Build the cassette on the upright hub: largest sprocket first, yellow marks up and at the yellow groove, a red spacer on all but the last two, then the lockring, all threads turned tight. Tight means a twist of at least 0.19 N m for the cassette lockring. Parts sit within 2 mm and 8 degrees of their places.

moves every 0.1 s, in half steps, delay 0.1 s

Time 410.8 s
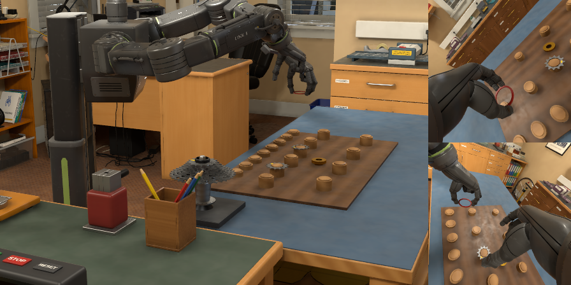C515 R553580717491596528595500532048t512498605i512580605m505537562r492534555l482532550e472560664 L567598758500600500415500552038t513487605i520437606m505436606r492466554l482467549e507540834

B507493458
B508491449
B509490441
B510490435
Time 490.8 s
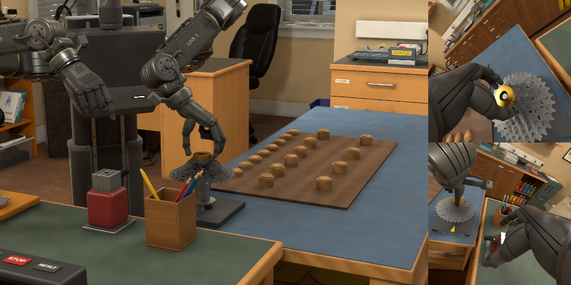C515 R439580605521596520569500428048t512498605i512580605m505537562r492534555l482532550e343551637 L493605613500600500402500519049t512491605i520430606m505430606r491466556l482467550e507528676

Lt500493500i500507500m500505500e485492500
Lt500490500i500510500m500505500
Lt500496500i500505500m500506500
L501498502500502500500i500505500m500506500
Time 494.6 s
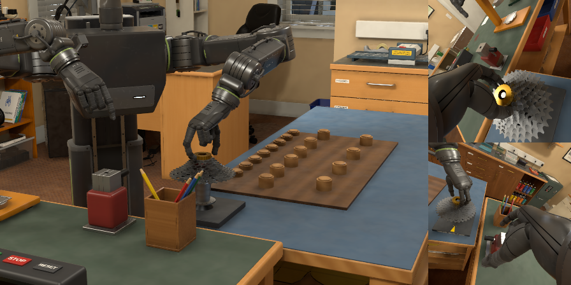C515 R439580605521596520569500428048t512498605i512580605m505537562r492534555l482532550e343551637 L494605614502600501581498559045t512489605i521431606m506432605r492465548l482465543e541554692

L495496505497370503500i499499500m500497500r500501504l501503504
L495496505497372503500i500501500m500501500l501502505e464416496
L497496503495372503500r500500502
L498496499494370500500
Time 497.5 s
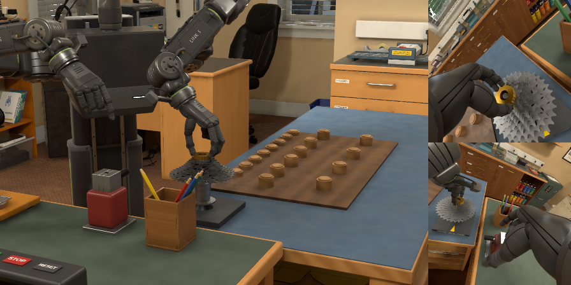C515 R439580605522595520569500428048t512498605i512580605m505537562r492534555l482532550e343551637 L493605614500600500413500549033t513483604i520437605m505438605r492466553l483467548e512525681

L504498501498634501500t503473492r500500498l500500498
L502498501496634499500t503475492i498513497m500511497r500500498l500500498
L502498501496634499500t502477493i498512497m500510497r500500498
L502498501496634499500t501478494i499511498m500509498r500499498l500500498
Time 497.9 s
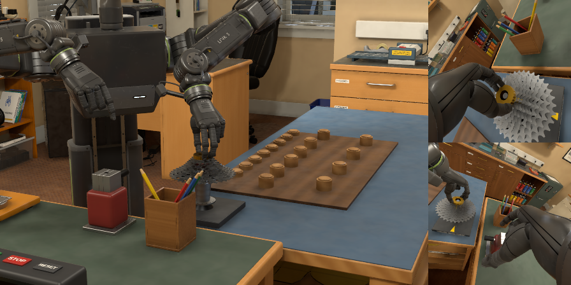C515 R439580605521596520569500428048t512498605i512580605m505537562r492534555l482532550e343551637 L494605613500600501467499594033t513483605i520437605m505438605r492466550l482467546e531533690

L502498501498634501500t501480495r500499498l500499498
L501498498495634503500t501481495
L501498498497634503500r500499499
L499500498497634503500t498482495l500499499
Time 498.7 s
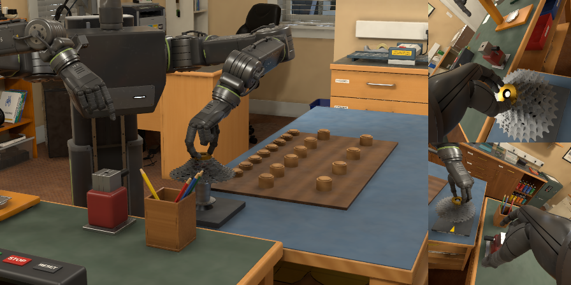C515 R439580605521596520569500428048t512498605i512580605m505537562r492534555l482532550e343551637 L494604612503600500590498544026t515477603i519436605m504441605r492465547l482465543e540555690

Lt499489497i500509499m501505498e464514463
Lt498492498i501505500m501504499
Lt497495499i501503500m501502499
Lt496497500i501502500m501501500
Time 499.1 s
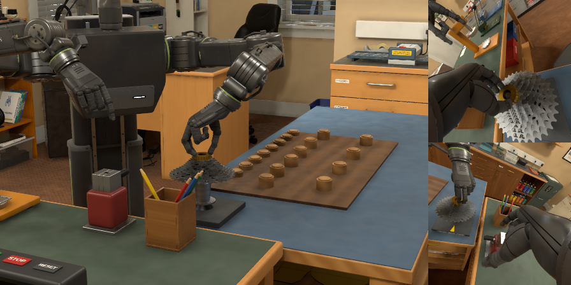C515 R439580605521596520569500428048t512498605i512580605m505537562r492534555l482532550e343551637 L494604612500600499600500505025t517478604i518440605m504441605r492464547l482465543e534558683

Lt496499500i501501500m501500500r500500501
Lt496500500i501500500m501500500l500501501
Lt497503500i501497500m501498500r500501502
L503510505t497508500i502493500m500494500r500503503l501502504
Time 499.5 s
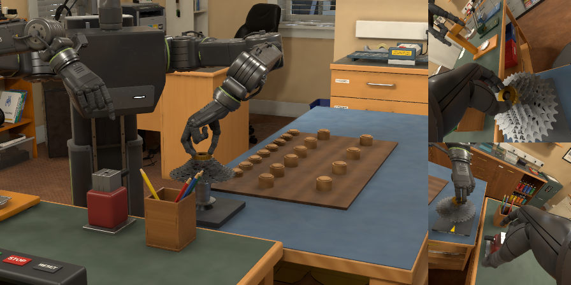C515 R439580605521596520569500428048t512498605i512580605m505537562r492534555l482532550e343551637 L493604612500600499600500504026t515479604i518441605m505440605r492464547l482465543e534558683

Lt497512500i502490500m500491500r500501504
L503510505500494500500t497513501i502490501r500501506
L503508505500462500500t498514501i501490501l500500502
L501500504500426500500t499505500i500496500r500500504
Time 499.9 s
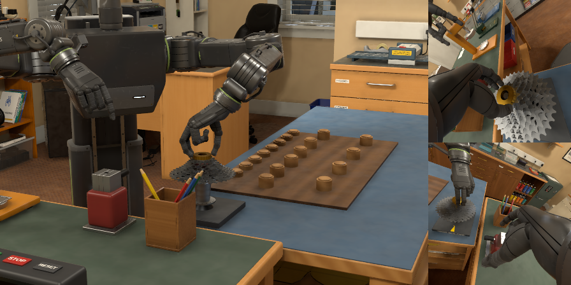C515 R439580605521596520569500428048t512498605i512580605m505537562r492534555l482532550e343551637 L494605613500600500600500504043t513487604i520432605m505432605r492466552l482467547e534558683

L499496504500396500500t500501500i500499500e548464561
L498496506499388502500i500501500l500500501
L496496505497414503500i500502500l500500501
Lt500499500l500500501
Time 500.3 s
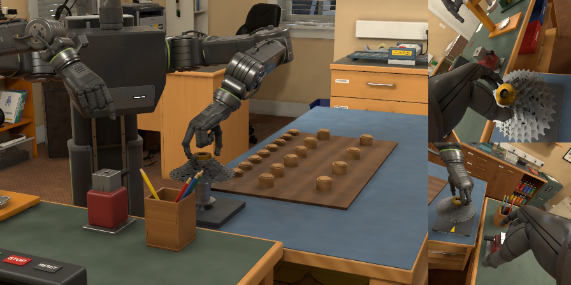C515 R439579605521596520569500428048t512498605i512580605m505537562r492534555l482532550e343550637 L494605613502600500584498555050t512492605i520429605m505430605r492466556l482467548e541552693

Ll500500502
hold
L499498502499498502500
hold
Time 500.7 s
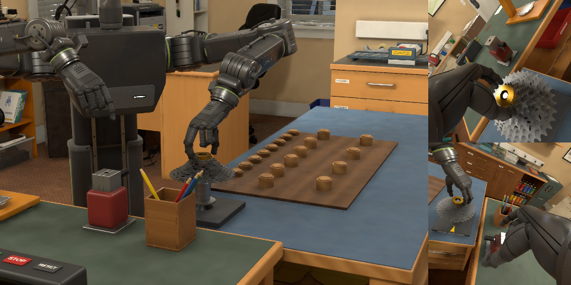C515 R439580605521596520569500428048t512498605i512580605m505537562r492534555l482532550e343550637 L494605613500600499575500566049t512491605i520430605m505430605r492466556l482467550e542551694

Lt500497500i500503500m500503500
Lt500492500i500509500m500508500
Lt500488500i500512500m500512500
Lt500489500i500511500m500511500
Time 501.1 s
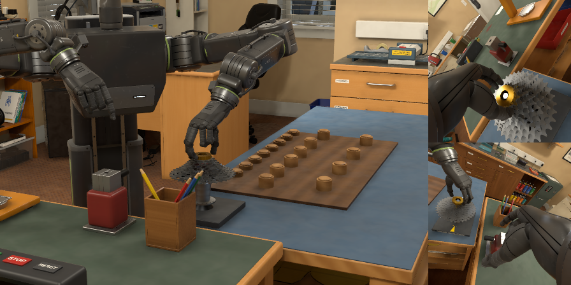C515 R439580605521596520569500428048t512498605i512580605m505537562r492534555l482532550e343550637 L494605613499600499575501566043t512489605i520434605m505433605r492466556l482467550e542551694

Lt500498500i500501500m500499500r500500499
L501500504501502498500t501486497i499506499m500503498r500500498l501500498
Lt503474492i498511497m500509496r500500497
Lt503470489i498515496m499513495
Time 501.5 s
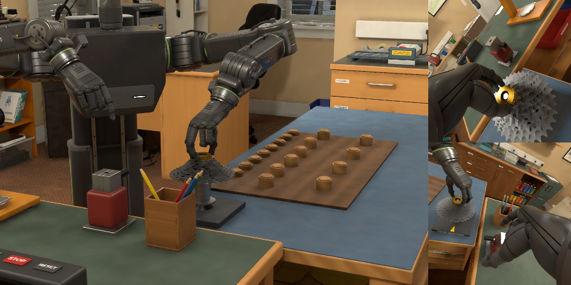C515 R439580605521596520569500428048t512498605i512580605m505537562r492534555l482532550e343550637 L494605613500600500575500566034t512483605i520437606m505438605r492466555l482467549e542551694

L499500502500504500500t503472490i498516496r500500498l500500498
L499498502500516500500t503469489i498521495m499517494r500500498l500500498
L498498501500528500500r500500498
L498500501500540500500r499500498l500500498e489522480
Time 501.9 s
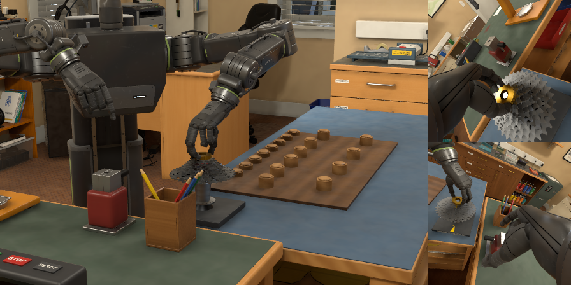C515 R439580605521596520569500428048t512498605i512580605m505537562r492534555l482532550e343550637 L494605613500600500577500564032t513482604i520436605m504439605r492466552l482467547e542551694

L499500504499546502500
L499502504499550502500t500468488m501513495r500500498l500500498
L498506506500552500500t501475490i499515496r500499498
L498508508500554500500
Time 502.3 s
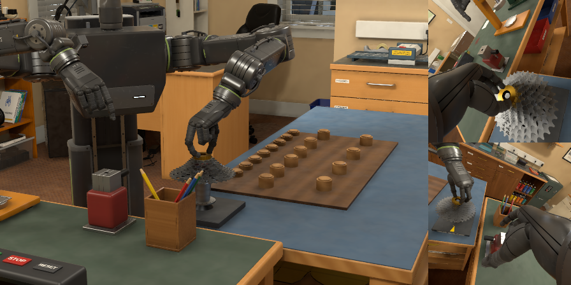C515 R439580605521596520569500428048t512498605i512580605m505537562r492534555l482532550e343551637 L494604612500600499590501543023t517477604i519441605m503442605r492466550l482467545e540555690

L496508507500554500500t498477491m502511496r500499498l500499498
L495508509500554500500t497478492i499513496e467518460
L497508510500552500500t497480493i500512497m502509497r500499499e466512464
L497508512501538498500t495482494i500511497m502508497l500499499e474512472
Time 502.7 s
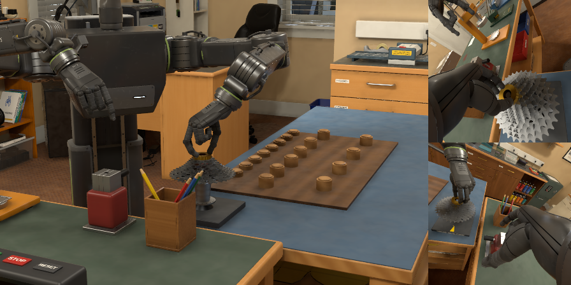C515 R439580605521596520569500428048t512498605i512580605m505537562r492534555l482532550e343551637 L494604611499600499598501520022t521477604i519441605m503443605r492465548l482466543e537558686

L498508514502524499500t494483494i500510497m502506497r500499499e481510478
L498508514t493484495
Lt492485496i501509498
Lt492483495i501510498
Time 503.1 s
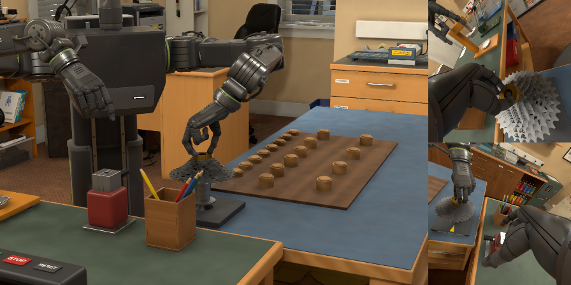C515 R439580604521595521569500428048t512498605i512580605m505537562r492534555l482532550e343551637 L494604611500600499600500505022t523477603i518441605m503444604r492464547l482465542e534558683

Lt492481494i501511498m502507497
L500508515500504500500t495482494i500511498m501506497
Lt493492499i501502501m502498500r500501501l500500501
Lt491514503i501487502m502481502r500501505l500501502
Lt490531501i502474501m501470502r500503506l501503505
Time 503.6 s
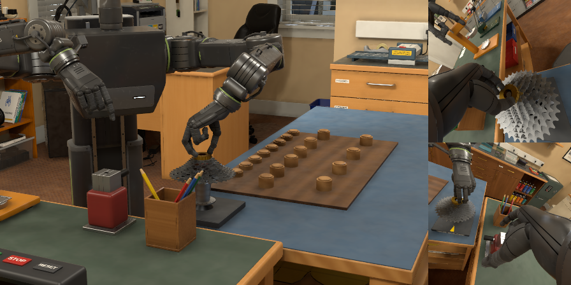C515 R439580605521596520569500428048t512498605i512580605m505537562r492534555l482532550e343551637 L493604611500600499600501505022t522477604i518441605m503443604r492465547l481465543e534558683

L502506509t492534499i502468498m502472501r500501507l501502506
L504496501t495536495m501482499
L506472500500496500500t498515496i500493498
L512452509500486500500t500503499l500500501
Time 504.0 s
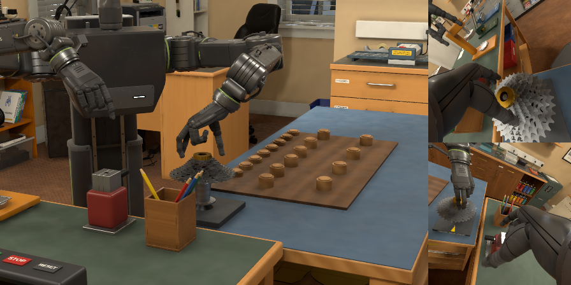C515 R439580605521596520569500428048t512498605i512580605m505537562r492534555l482532550e343551637 L493605613500600500600500503081t513508604i520413605m505414606r492466554l482467548e534559683

L521442520500472500500l500500501
L530448527500462500500t501497501
L538460529500456500500e541470555
L540470529500454500500
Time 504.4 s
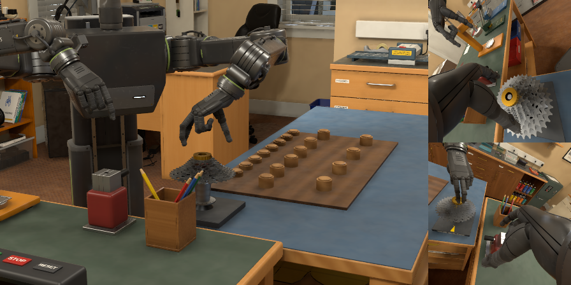C515 R439580605521596520569500428048t512498605i512580605m505537562r492534555l482532550e343551637 L496597614500600499599500515081t513512603i520411604m505411606r492466555l482467550e537555687

L540474529500452500500
L540474529499452502500
L540476529499452502500
L542476530501452502500
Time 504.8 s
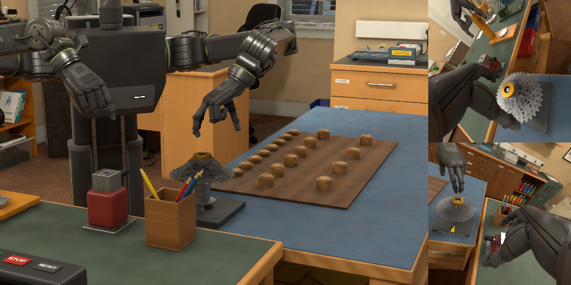C515 R439580605521596520569500428048t512498605i512580605m505537562r492534555l482532550e343551637 L503593619500600499592500540081t513510603i520411604m505411606r492466555l482467550e544551697

L542476530502452501500
L540476529500452500500e520476555
L536478528500454500500
L525482521500466500500
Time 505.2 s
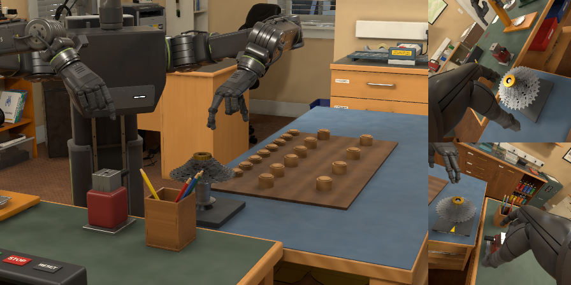C515 R439580605521596520569500428048t512498605i512580605m505537562r492534555l482532550e343551637 L509589623500600500578500563081t513510603i520411604m505411606r492466555l482467550e549548707

L515490514
hold
hold
hold
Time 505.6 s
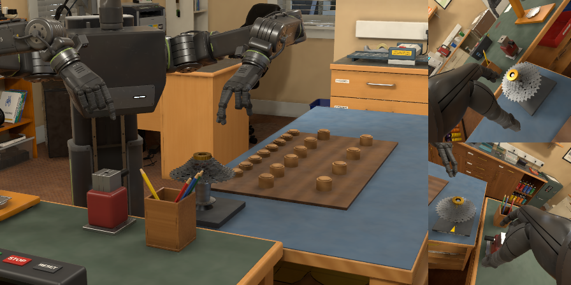C515 R439580605521596520569500428048t512498605i512580605m505537562r492534555l482532550e343551637 L513587625500600500568500574081t513510603i520411604m505411606r492466555l482467550e551546712

hold
hold
hold
hold
